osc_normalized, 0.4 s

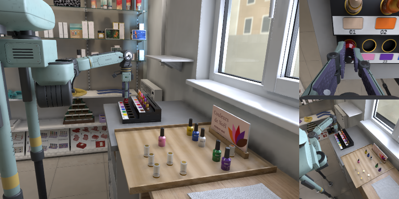R 530 544 75, 0 0 -100, 0 -100 0, 14. Base. Camera 390 -801 402, 21 95 -25, 98 -21 2

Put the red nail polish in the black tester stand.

[0.000, 0.000, 0.000, 0.000, 0.000, 0.000, 0.42, 0.000, 0.000, 0.000]
